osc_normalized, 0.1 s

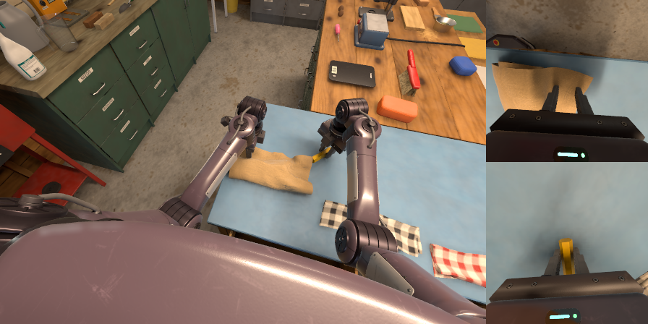R 603 -168 902, 0 0 -100, -70 -71 0, 24. L 538 105 896, 0 0 -100, 100 -1 0, 32. Base. Camera 122 18 1517, 50 14 -86, 27 -96 0

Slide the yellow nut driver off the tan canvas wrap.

[0.010, -0.011, 0.000, 0.000, 0.000, 0.000, 0.68, 0.000, 0.000, 0.000, 0.000, 0.000, 0.000, 0.43, 0.000, 0.000, 0.000]
